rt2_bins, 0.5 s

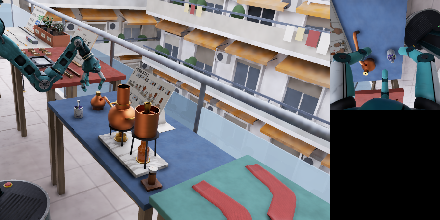R 405 311 222, 1 0 -100, -98 -22 0, 74, tips 0 -45 152, 39 23 152, -39 23 152. Base. Camera 1010 -1154 822, -12 91 -41, 98 17 11

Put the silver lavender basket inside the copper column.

0 71 155 81 128 128 152 127 128 128 128 128 128 128 128 128 128 128 128 128
